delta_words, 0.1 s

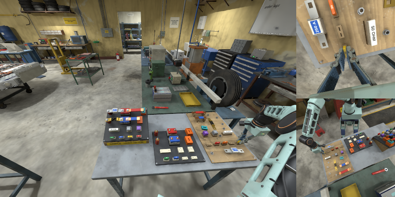R 655 650 385, 0 100 0, -6 0 100, 8. Base. Camera 690, 0 59 81, 100 0 0

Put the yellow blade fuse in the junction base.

R up 11 tipaway 0 close 8
